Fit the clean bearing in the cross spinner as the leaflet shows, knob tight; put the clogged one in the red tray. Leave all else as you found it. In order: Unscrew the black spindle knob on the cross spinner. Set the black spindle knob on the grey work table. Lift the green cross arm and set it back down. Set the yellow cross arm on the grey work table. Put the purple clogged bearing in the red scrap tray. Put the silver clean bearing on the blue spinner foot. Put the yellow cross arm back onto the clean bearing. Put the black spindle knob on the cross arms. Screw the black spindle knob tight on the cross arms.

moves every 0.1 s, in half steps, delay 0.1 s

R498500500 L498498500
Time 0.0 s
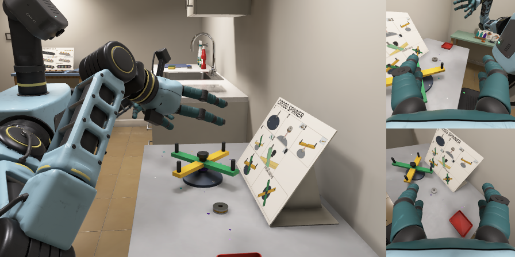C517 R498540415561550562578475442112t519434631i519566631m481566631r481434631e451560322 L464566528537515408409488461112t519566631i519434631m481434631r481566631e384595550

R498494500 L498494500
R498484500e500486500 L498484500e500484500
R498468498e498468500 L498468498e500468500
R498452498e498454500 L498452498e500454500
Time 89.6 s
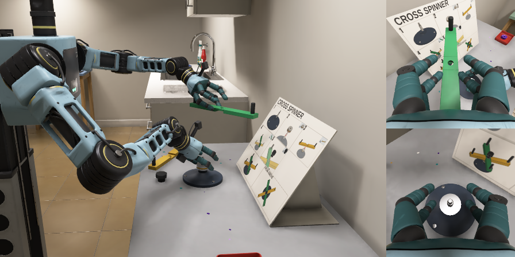C517 R508606516554565553570500429057t519463631i519537631m481538631r481462631e450570415 L519560537565552445436500423046t519531631i519469631m481477631r481523631e421533613

R494450503502498500500e515484495
R483428517504494497500e522480500
R466422536503490495500
R444438562505484495500
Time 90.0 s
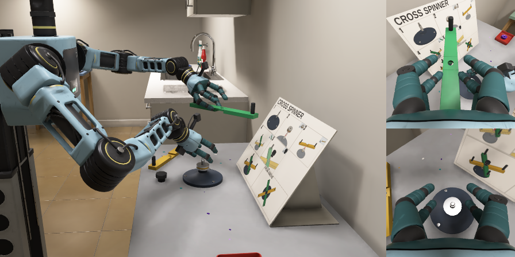C517 R507598517554564555572500430057t519463631i519537631m481538631r481462631e451568415 L519560537565552445436500423046t519531631i519469631m481477631r481523631e421533613

R425460584507480495500
R415482598507478495500e499520557
R409494600509478492500e497522563
R407500601509478492500e493522564
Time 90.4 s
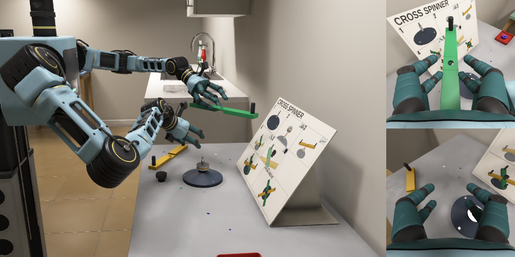C517 R495591532549560563579500438057t519463631i519537631m481538631r481462631e453569421 L519560537565552445436500423046t519531631i519469631m481477631r481523631e421533613

R409510600509478494500e487524565
R413530596509476494500e480526562
R419550587509476494500e473526555
R434566568510478496500e472524539
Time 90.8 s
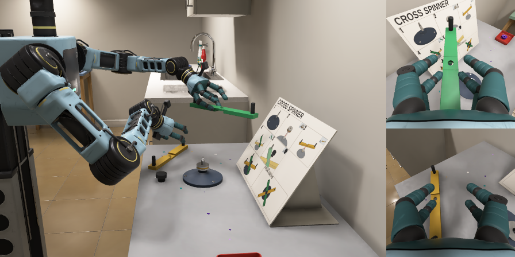C517 R480594549543555572586499449057t519463631i519537631m481538631r481463631e451573433 L519560537565552445436500423046t519531631i519469631m481477631r481523631e421533612

R451570549510482496500e474520527
R472552527
R486528511
hold
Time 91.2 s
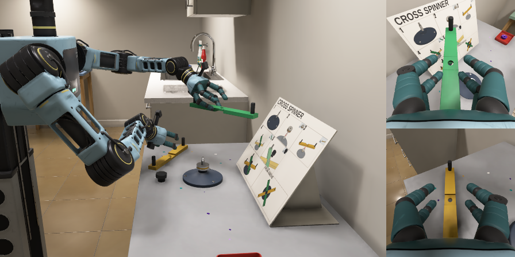C517 R473604557537551577590500457057t519463631i519537631m481538631r481463631e446577438 L519560537565552445436500423046t519531631i519469631m481477631r481523631e421533612

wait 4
R499500496
hold
hold
hold
R498508498t500505500i500495500m500495500r500505500
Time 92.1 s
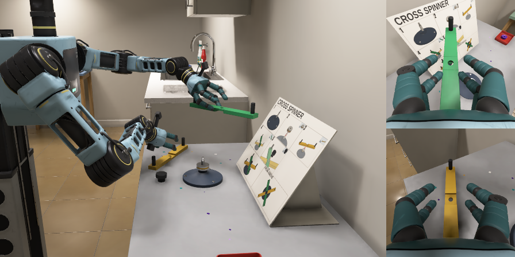C517 R472605558536551578591500458057t519463631i519537631m481538631r481463631e446577438 L519560537565551445436500423046t519531631i519469631m481477631r481523631e421533612

R498518498
R497528496t500505500i500495500m500495500r500505500
R499534496i500496500m500496500r500504500
R499534496t500509499i500487498m500486498r500514498
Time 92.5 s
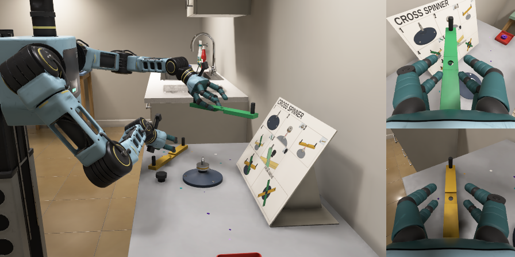C517 R472608558536551578591500458049t519468631i519533631m481534631r481467631e445578438 L519560537565551445436500423046t519531631i519469631m481477631r481523631e421533612

R498532498t500504499i500495499m500495499r500505499
R498528498t500499500i500501500m500501500r500499500
R498522498i500506501
hold
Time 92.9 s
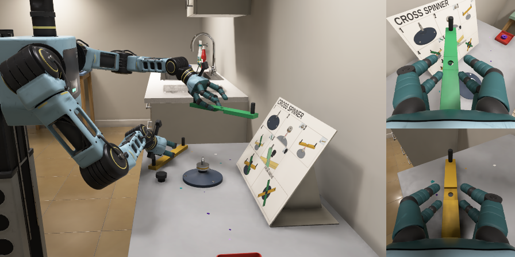C517 R472613558536551578591500458036t519473630i519525630m481526630r481474630e443579439 L519560537565551445436500423046t519531631i519469631m481477631r481523631e421533612

hold
hold
hold
Rm500492501r500508501
R500500498m500488499r500512499
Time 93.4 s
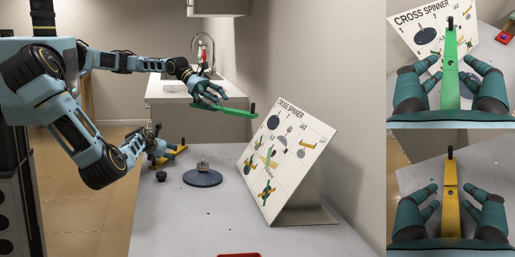C517 R472615558536551578591500458046t519469631i519531631m481531631r481469631e442580439 L519560537565551445436500423046t519531631i519469631m481477631r481523631e421533612

Rm500487498r500513498
Rm500487497r500513497
Rm500487497r500514496
Rm500486496r500514496
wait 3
R499476494
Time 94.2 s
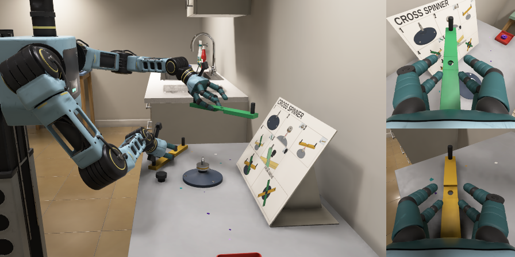C517 R472615558536551578591500458046t519469631i519531631m481522631r481477631e442580439 L519560537565551445436500423046t519531631i519469631m481477631r481523631e421533612

R504452487e524484486
R519432466500504500500e533478468
R535428441500508500500e534474448
R549430419500512500500
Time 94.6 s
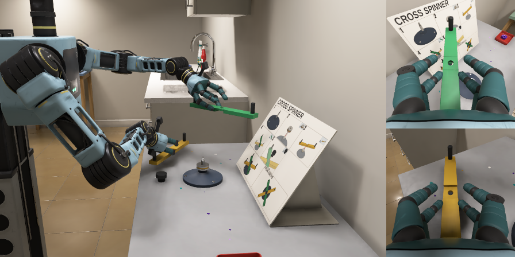C517 R474608554537551577590500457046t519469631i519531631m481522631r481477631e445578437 L519560537565551445436500424046t519531631i519469631m481477631r481523631e421533612

R557434407500514500500
R561436403500516500500
R562438400502516498500e515466420
R562440398502516498500e513460421
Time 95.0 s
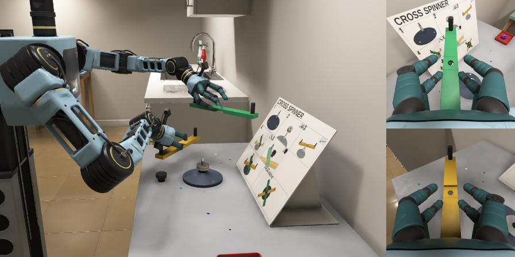C517 R484597539543552574586500449046t519469631i519531631m481522631r481477631e449574425 L519560537565551445436500424046t519531631i519469631m481477631r481523631e421533612

R564448398500516498500e509458419
R566466396500516500500e499460423
R568488395500518500500e489466425
R559510405502516500500e483474436
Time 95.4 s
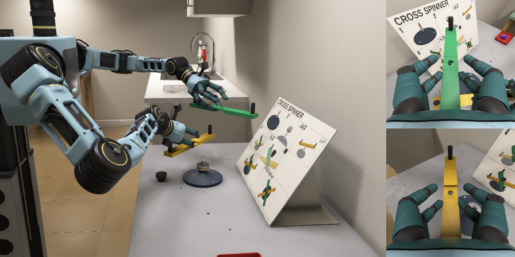C517 R495590522550551570581500442046t519469631i519531631m481522631r481477631e450567411 L519560537565551445436500424046t519531631i519469631m481477631r481523631e421533613

R548526423500514498500
R528522451
R514514475
R503502491
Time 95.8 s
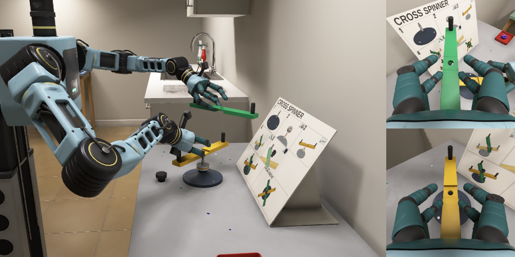C517 R503593510555551566577500436046t519469631i519531631m481522631r481477631e447564402 L519560537565552445436500424046t519531631i519469631m481477631r481523631e421533613

hold
R498498498
hold
R498500498
R496502499
R496508501502500500500
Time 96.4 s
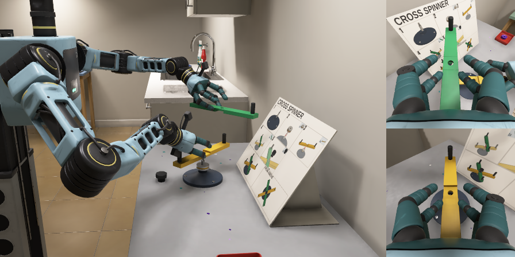C517 R503594509555551566577499436046t519469631i519531631m481522631r481477631e447564401 L519560537565552445436500423046t519531631i519469631m481477631r481523631e421533613

R496512501
R496516499
R496516499
R498512498
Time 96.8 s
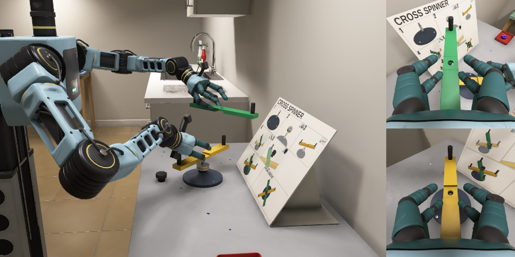C517 R503596509555551566577500436046t519469631i519531631m481522631r481477631e446565401 L519560537565552445436500423046t519531631i519469631m481477631r481523631e421533613

hold
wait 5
R496498501
hold
hold
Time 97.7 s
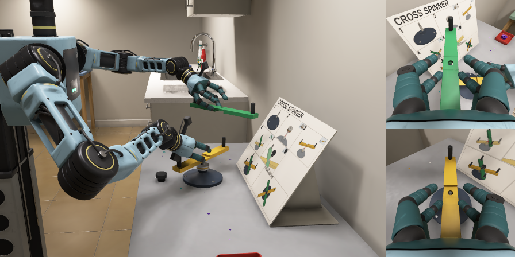C517 R503597509555551566577500436046t519469631i519531631m481522631r481477631e445565402 L519560537565552445436500423046t519531631i519469631m481477631r481523631e421533613

hold
R498500498
R498502498
R498506498
R498508498
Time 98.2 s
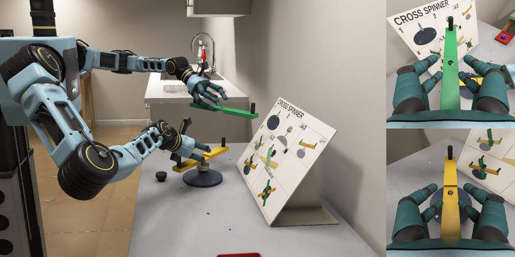C517 R503597510555551566577500436046t519469631i519531631m481522631r481477631e445566402 L519560537565552445436500423046t519531631i519469631m481477631r481523631e421533613

R498514498
R498518498
R498518498
R498514498
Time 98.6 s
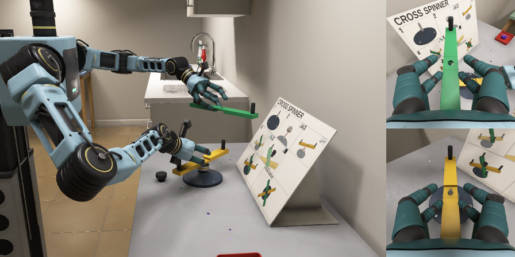C517 R503600510555551566577500436046t519469631i519531631m481522631r481477631e444567402 L519560537565552445436500423046t519531631i519469631m481477631r481523631e421533613

hold
R495502497
hold
hold
